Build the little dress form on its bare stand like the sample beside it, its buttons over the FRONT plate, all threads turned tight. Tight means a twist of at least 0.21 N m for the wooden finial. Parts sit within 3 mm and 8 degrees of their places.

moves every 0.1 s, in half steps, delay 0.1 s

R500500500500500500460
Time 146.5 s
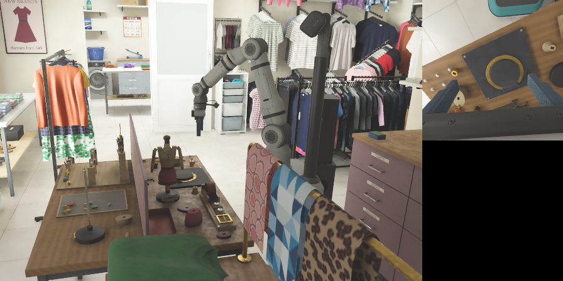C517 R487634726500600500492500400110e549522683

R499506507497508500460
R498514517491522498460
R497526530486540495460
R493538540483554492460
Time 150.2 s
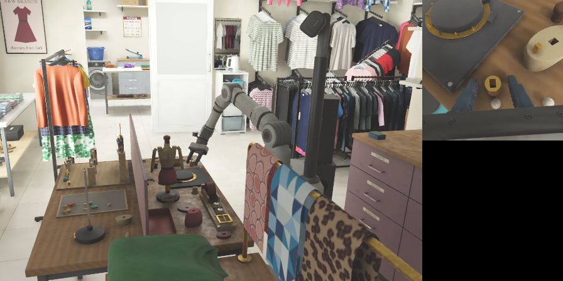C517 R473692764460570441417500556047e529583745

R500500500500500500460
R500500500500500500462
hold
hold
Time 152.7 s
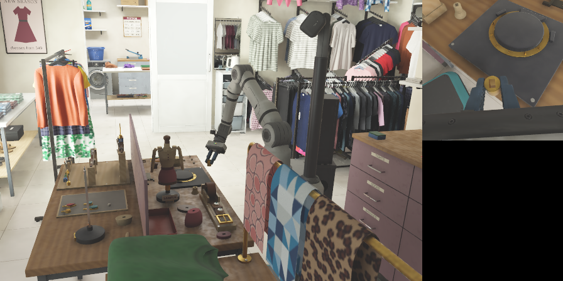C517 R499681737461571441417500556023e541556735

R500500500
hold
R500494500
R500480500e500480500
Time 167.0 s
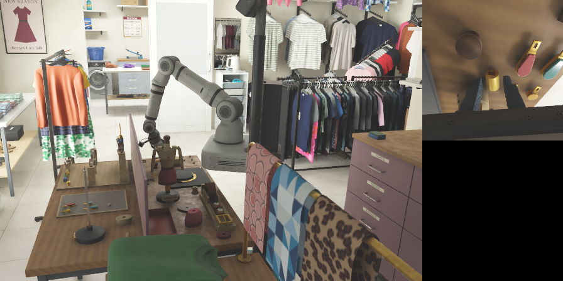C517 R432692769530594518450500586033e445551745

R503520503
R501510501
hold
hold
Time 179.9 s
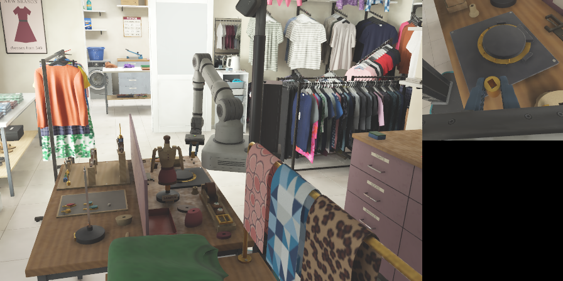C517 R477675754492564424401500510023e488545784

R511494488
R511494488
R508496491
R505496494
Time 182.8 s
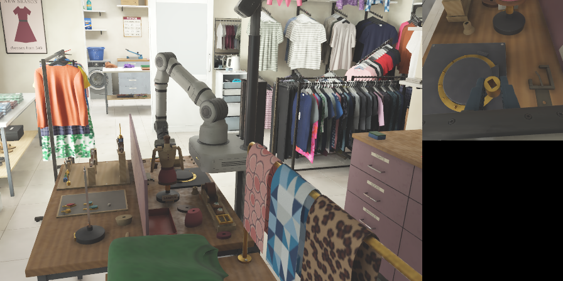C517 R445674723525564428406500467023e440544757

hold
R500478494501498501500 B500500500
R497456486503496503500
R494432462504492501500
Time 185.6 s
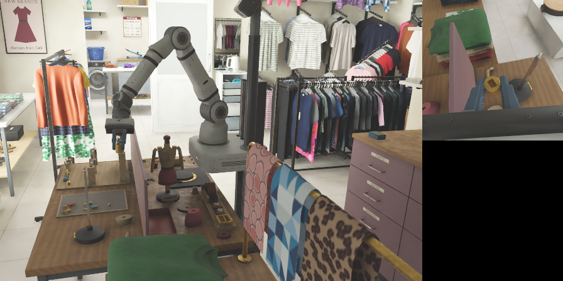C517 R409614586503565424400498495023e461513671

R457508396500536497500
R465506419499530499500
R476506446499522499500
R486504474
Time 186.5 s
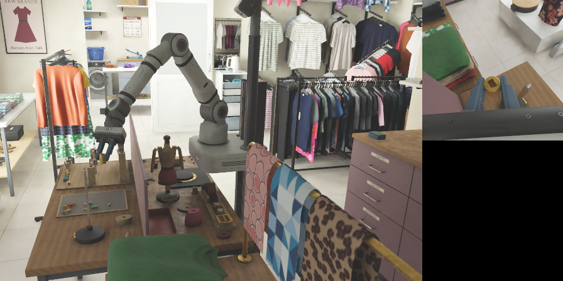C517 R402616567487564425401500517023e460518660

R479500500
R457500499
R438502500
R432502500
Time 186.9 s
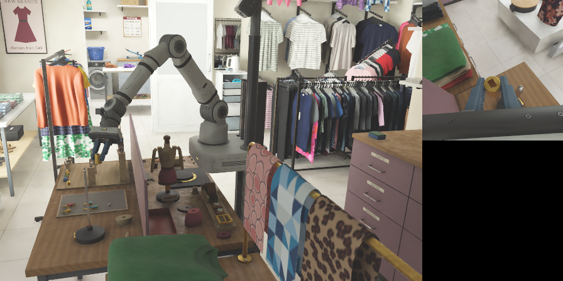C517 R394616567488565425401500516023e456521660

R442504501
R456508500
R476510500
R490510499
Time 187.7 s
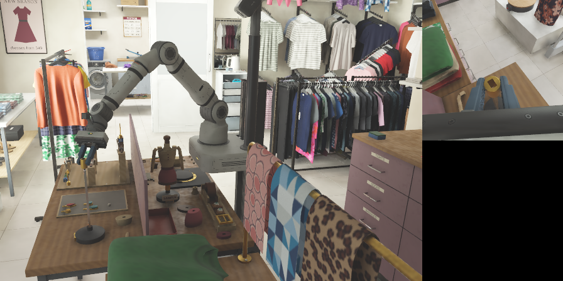C517 R384622567487564425401500517023e449527658

R501514501
R501512501
hold
hold
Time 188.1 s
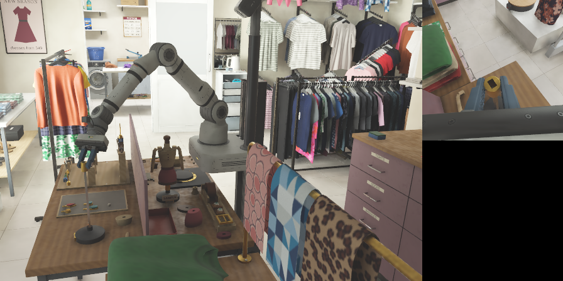C517 R384624567487564425401500517023e448528657

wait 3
R500510500
R500520500
R500532500
R500538500
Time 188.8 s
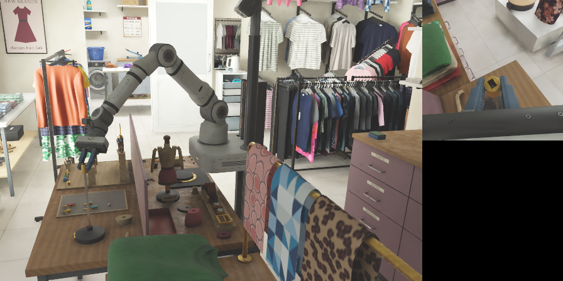C517 R384627567488564425401500516023e447530656

R500562500
R500584500
R500596500
R500596500
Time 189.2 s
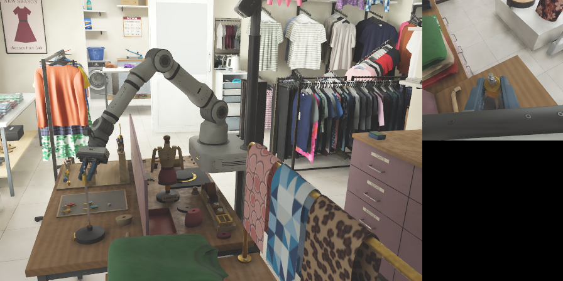C517 R384641567488564425401500516023e441538652

R500596500
R500596500
R500596500
R501592501
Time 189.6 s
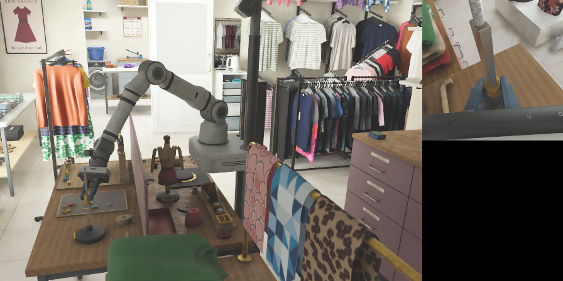C517 R384661567487564424401500516023e435551646

R501584501
R500568500
R501548501
R501532501
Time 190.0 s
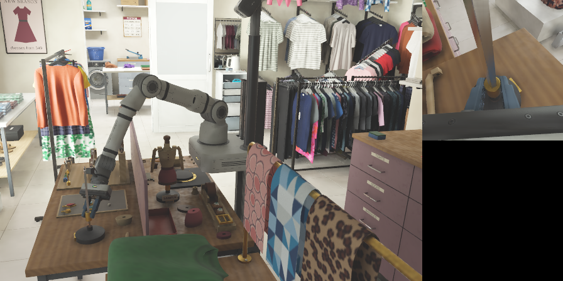C517 R384677567487564424401500517023e431563643

R501520501
R500512500
R500506500
hold
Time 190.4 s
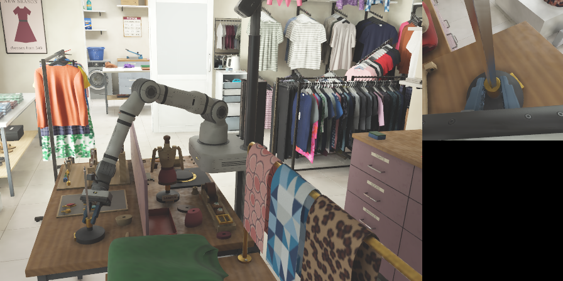C517 R384681567487564424401500517023e430565643

hold
R500504500500500500515
hold
hold
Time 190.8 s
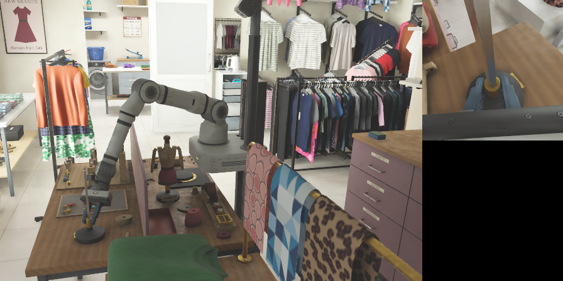C517 R384682567487564424401500517034e430566643

R500498500
hold
hold
hold
R503480511
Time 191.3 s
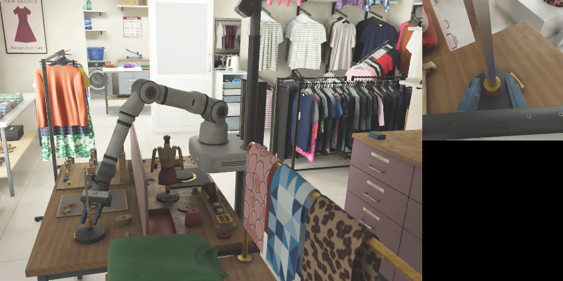C517 R384682567487564424401500517038e430566643

R505458527
R510430542
R518410552497500500540
R529390545491496498540
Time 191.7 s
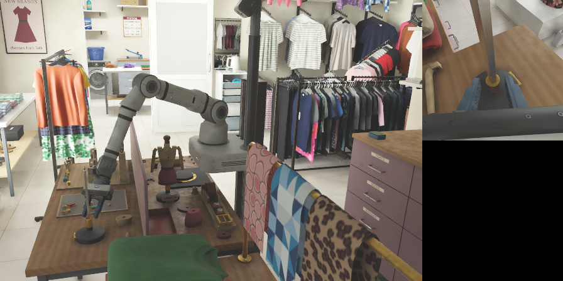C517 R386672573487564424401500517038e432553649

R541380538486492498540
R551376528483490498535
R558376523482488499500
R564376518480484501500
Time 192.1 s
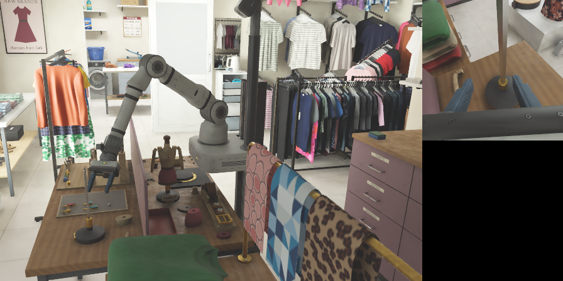C517 R394647581492556418401503512071e441534658

R569378520480482504500
R575384522482478508500
R583394525485474513500
R596418528492464520500
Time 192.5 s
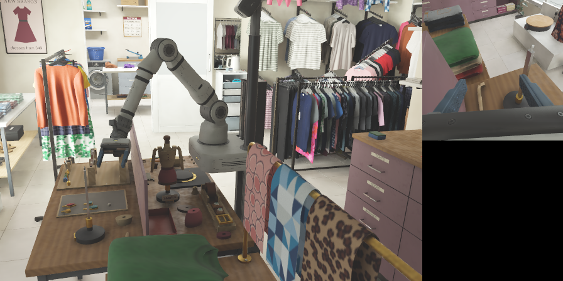C517 R409623585501545411400499498084e453518668

R603446532500458530500
R605478534506452535500
R601502535510450539500
R596522537514448538500
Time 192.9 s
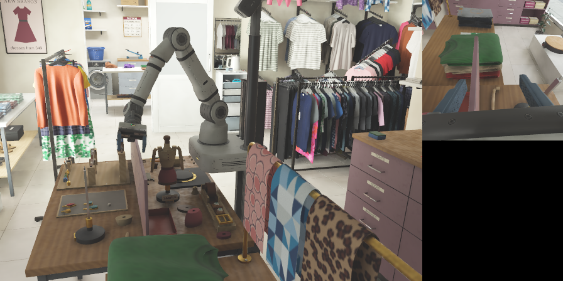C517 R429614592517547414407478470084e464510674

R597538540516448536500
R595560544520450532500
R593578550525452526500
R583596554531458520500
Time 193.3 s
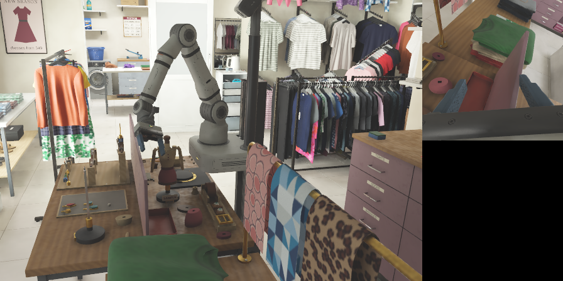C517 R449623601532563429431464437084e469508673

R576606556533464517500
R569612558533468514500
R563612558535470513500
R558614558536472511500
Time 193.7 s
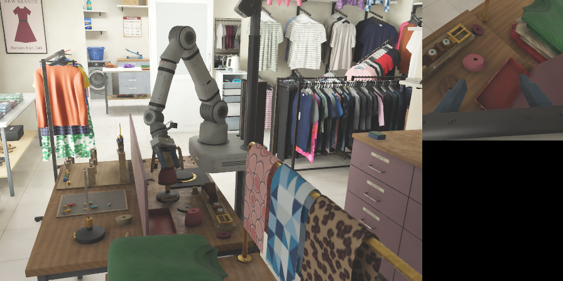C517 R464645613538581454454473415084e466513663

R553616557534472510500
R548614552532474510500
R537606545529476507500
R522584529521484506500
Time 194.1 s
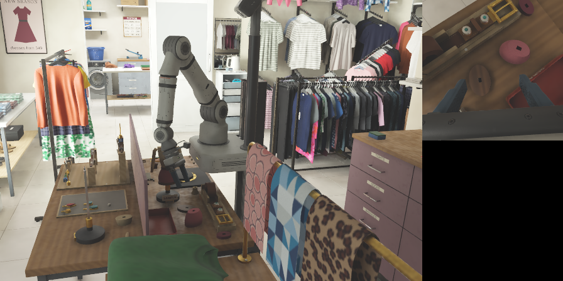C517 R474669624538591482474492404084e462526646

R511558515513492504500
R503530506
R500510503503498500500
hold
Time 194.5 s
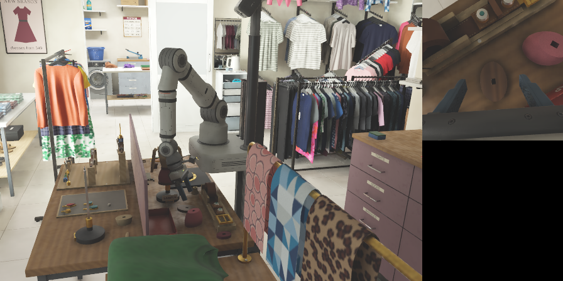C517 R477680627537593492479500402084e460533639

R500498500500500500500
hold
hold
R500512500500498500500
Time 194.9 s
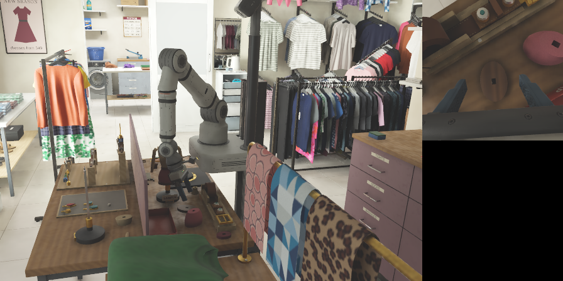C517 R476680627537593492480500402084e460533640

R500528500
R500542500500496500500
R500548500500496500500
R500548500
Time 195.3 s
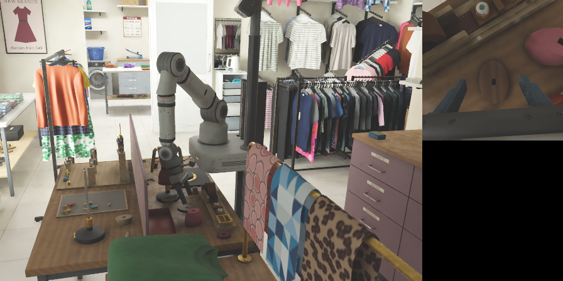C517 R476686627537593493482500402084e457540635

R500544500
R500534500
R500524500
hold
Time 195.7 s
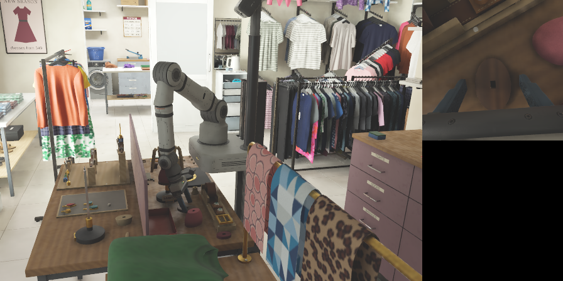C517 R477694627537593493482500402084e454548631

hold
R500500500
R500500500500500500460
R500500500500500500460
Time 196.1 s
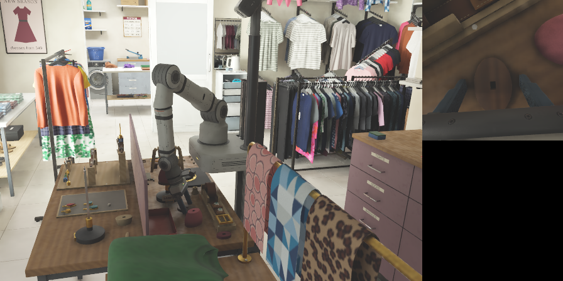C517 R477695627537593493482500402083e454548631

R500500500500500500460
R500500500500500500460
R500500500500500500460
R500498500500500500490
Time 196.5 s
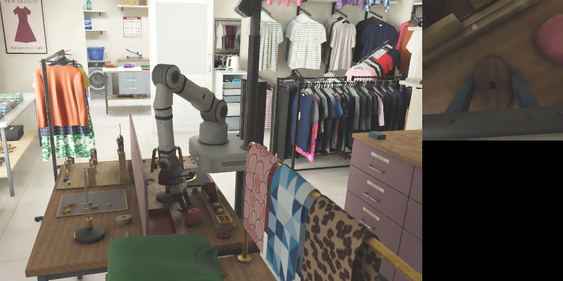C517 R476695627537593493482500402059e454548631

R500492500500500500490
R500480500500500500490
R500460500
R500440500
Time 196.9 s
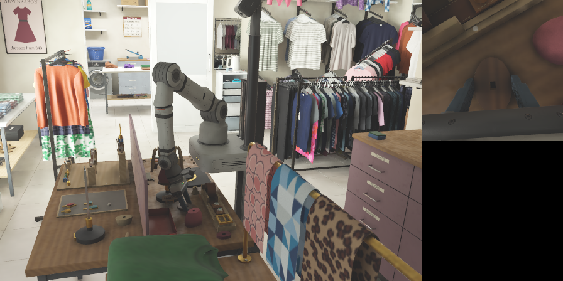C517 R476691627537593493482500402058e455544633

R500444500
R501470501
R500492500
hold
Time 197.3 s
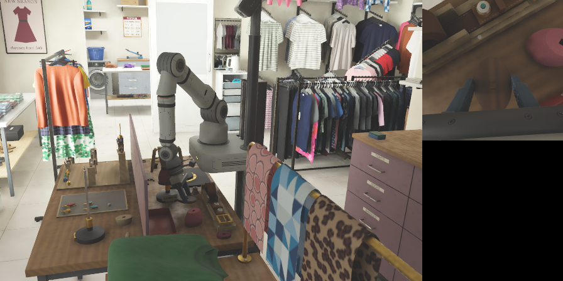C517 R476684627537593494482500402058e458537637

hold
R499476499497502500500
R493450493493506499500
R482416484486510498500
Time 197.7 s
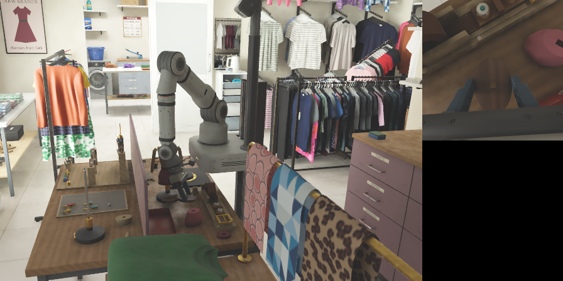C517 R476679626537592491481498402058e460532640

R471394476481516497500
R456380468480520495500
R448378465481520494500
R442378463481520494500
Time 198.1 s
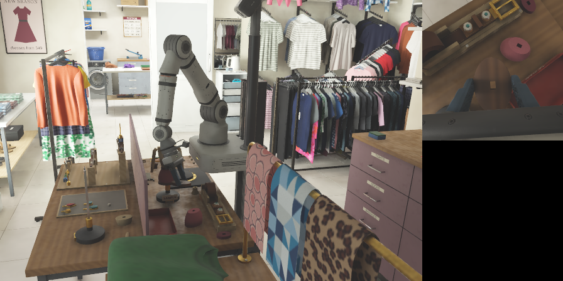C517 R468656621537589474468486406058e466516659

R440378464483518495500
R435380467483518498500
R429384468484518499500
R421390468487522499500
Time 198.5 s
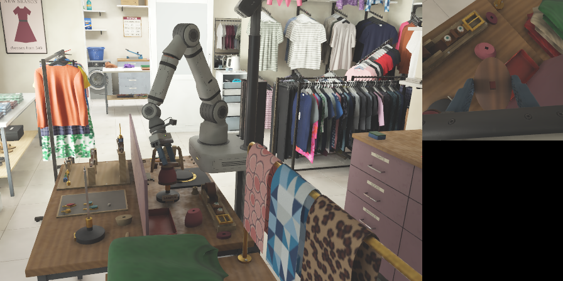C517 R455631614535584459456476414058e474506674

R411400467490524502500
R394420468493528502500
R380444468494530500500
R370480467497532497500
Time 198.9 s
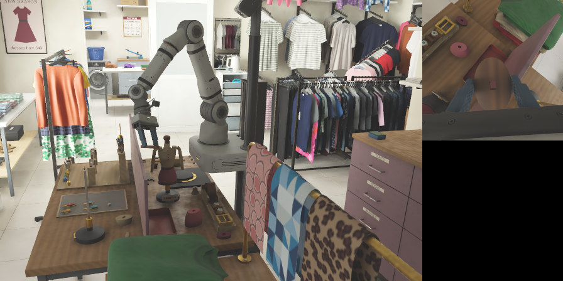C517 R434614607526582449440472425058e474505679

R369516472500532494500
R384556478504530493500
R403588484507528490500
R420610489511524488500
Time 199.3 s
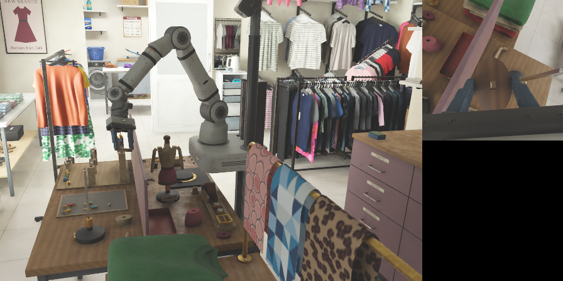C517 R410623602519582446424477439058e457514672

R433622493511520488500
R443628494508518488500
R449630497508520488500
R455632496509518490500
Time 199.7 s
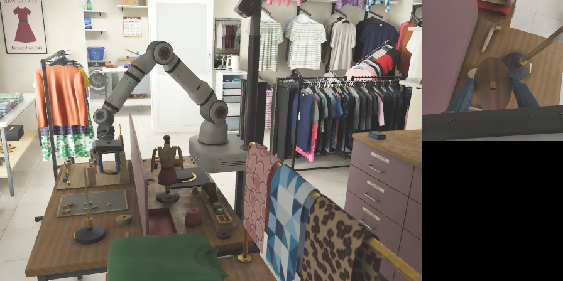C517 R397648600520584449415489449058e440531664

R459634498508518491500
R466634499507516493500
R475632501504514493500
R486616501504508493500
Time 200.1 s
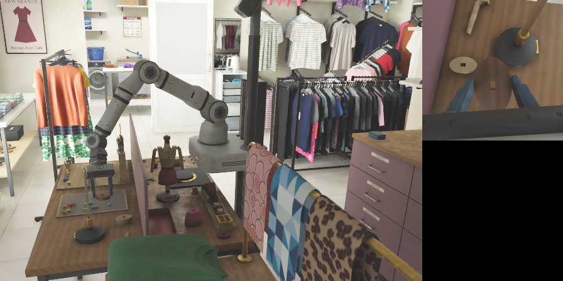C517 R389675600520585451409497458058e427552658

R494596500
R500570500501502499500
R503552500
R501536501
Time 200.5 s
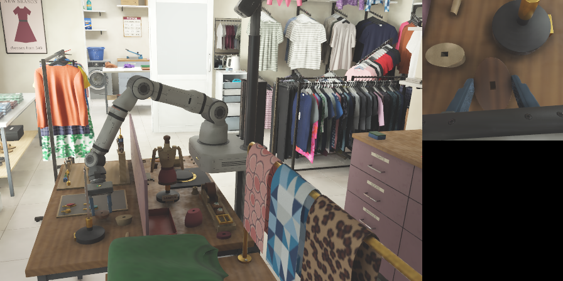C517 R388692600521585452408500460058e422565655

R500526500
R500514500
R501506501500500500524
hold
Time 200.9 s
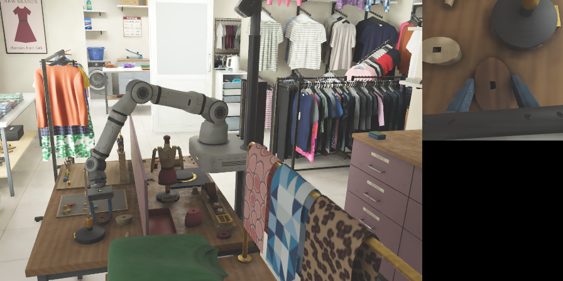C517 R388695600521585452408499460059e421568655

R501502501
hold
hold
hold
